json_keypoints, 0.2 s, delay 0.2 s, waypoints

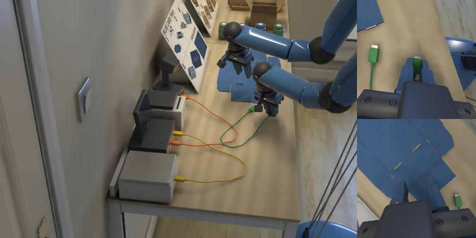R 462 -394 100, -23 -35 -91, -84 55 0, 37. L 346 -223 39, -22 -37 -90, -85 52 0, 16. Base. Camera 450 1416 1069, 12 -82 -55, -99 -15 0
{"right": {"points": [489.2, -352.2, 209.3, 485.6, -410.1, 100.5, 437.9, -378.8, 100.4]}, "left": {"points": [372.1, -178.8, 147.4, 330.4, -213.2, 38.8, 361.1, -231.9, 38.9]}, "base": [0.0, 0.0, 0.000]}

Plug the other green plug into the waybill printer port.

{"right": {"points": [479.9, -313.0, 203.3, 476.3, -371.0, 94.5, 428.6, -339.7, 94.4]}, "left": {"points": [373.1, -159.2, 173.6, 337.9, -197.8, 65.1, 355.0, -208.2, 65.1]}, "base": [0.2, 0.0, 0.000]}
